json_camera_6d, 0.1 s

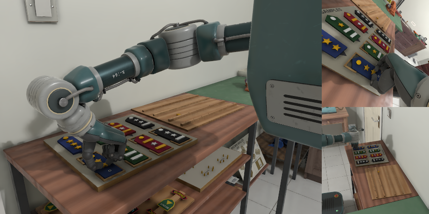R -128 142 567, 0 95 30, 70 -21 68, 2, tips 18 33 107, 19 56 109, 6 45 63, -10 43 56, -22 42 51. Base. Camera 1175, -1 -95 -30
{"arm": {"position": [-0.128, 0.142, 0.567], "rotation": [-0.710, -0.208, 0.673, 0.704, -0.214, 0.677], "gripper": 0.002, "thumb": [0.018, 0.033, 0.107], "index": [0.019, 0.056, 0.109], "middle": [0.006, 0.045, 0.063], "ring": [-0.010, 0.043, 0.056], "little": [-0.022, 0.042, 0.051]}, "base": [0.000, 0.000, 0.000]}

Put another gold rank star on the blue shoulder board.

{"arm": {"position": [-0.128, 0.143, 0.567], "rotation": [-0.710, -0.209, 0.672, 0.704, -0.214, 0.677], "gripper": 0.004, "thumb": [0.018, 0.032, 0.107], "index": [0.018, 0.058, 0.109], "middle": [0.006, 0.045, 0.063], "ring": [-0.010, 0.044, 0.056], "little": [-0.022, 0.042, 0.051]}, "base": [0.000, 0.000, 0.000]}
